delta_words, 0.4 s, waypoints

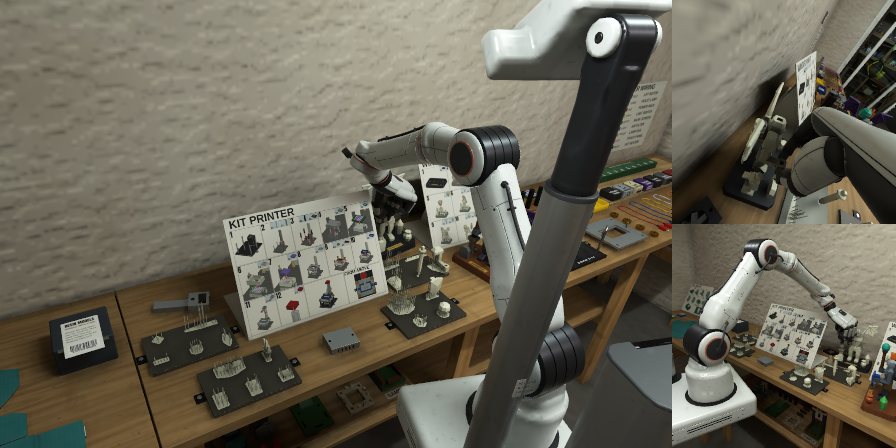R 192 714 1278, -9 98 18, 83 -3 55, 2, tips 18 50 176, 22 83 178, 10 64 89, -14 61 79, -31 59 72. Base. Camera 853, 3 51 86, 100 -6 0

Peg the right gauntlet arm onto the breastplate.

R down 9 close 2t505522493i503477491m500500500r499500500l501500500 B500500500
